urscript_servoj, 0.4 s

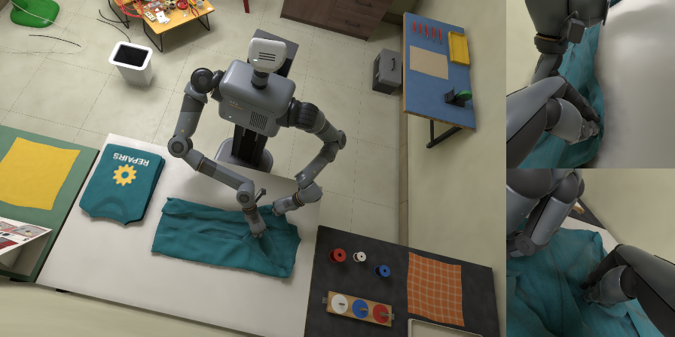R joints 55 14 -80 91 15 -50 59, 499 229 27, 14 16 -98, 68 70 21, 0, tips 15 42 125, 24 54 125, 6 55 127, -13 47 121. L joints -25 42 10 142 64 -77 -27, 373 277 56, 1 1 -100, -64 77 0, 0, tips 15 -39 124, 24 -50 125, 6 -49 125, -13 -47 121. Torso joints 624. Base. Camera 781 128 1324, -40 -2 -92, -35 93 13
servoj([0.9670, 0.2467, -1.3933, 1.5841, 0.2689, -0.8662, 1.0251]) # right
rq_move(255) # right
set_thumb([0.015, 0.042, 0.125]) # right
set_index([0.024, 0.054, 0.125]) # right
set_middle([0.006, 0.055, 0.127]) # right
set_ring([-0.013, 0.047, 0.121]) # right
servoj([-0.4367, 0.7403, 0.1732, 2.4772, 1.1221, -1.3379, -0.4766]) # left
rq_move(255) # left
set_thumb([0.015, -0.039, 0.124]) # left
set_index([0.024, -0.050, 0.125]) # left
set_middle([0.006, -0.049, 0.125]) # left
set_ring([-0.013, -0.047, 0.121]) # left
set_torso([0.624])
set_base([0.000, 0.000, 0.0000])

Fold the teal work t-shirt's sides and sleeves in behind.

servoj([0.9866, 0.2344, -1.3925, 1.5723, 0.3108, -0.8929, 1.0129]) # right
rq_move(254) # right
set_thumb([0.023, 0.083, 0.101]) # right
set_index([0.022, 0.031, 0.114]) # right
set_middle([0.006, 0.039, 0.118]) # right
set_ring([-0.013, 0.049, 0.121]) # right
servoj([-0.4368, 0.7403, 0.1739, 2.4763, 1.1235, -1.3378, -0.4782]) # left
set_thumb([0.023, -0.081, 0.100]) # left
set_index([0.022, -0.024, 0.111]) # left
set_middle([0.006, -0.036, 0.118]) # left
set_ring([-0.012, -0.047, 0.121]) # left
set_base([0.000, 0.000, -0.0001])
